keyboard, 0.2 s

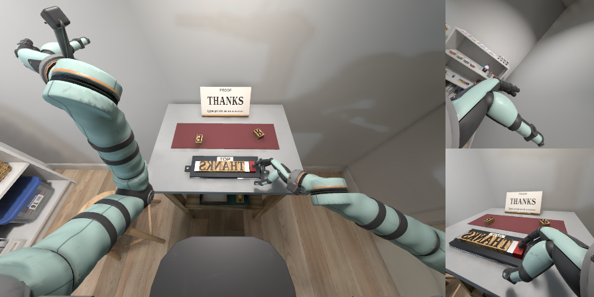R 111 459 208, -74 67 0, 1 1 100, 33, tips 13 8 104, 13 71 105, 6 37 62. L -334 130 343, -21 3 98, 98 0 21, 81, tips 13 10 103, 18 -89 104, 3 -89 105. Base. Head 0 45. Camera 500, 0 83 56, 100 0 0

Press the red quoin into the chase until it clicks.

R> d1 f6 s1
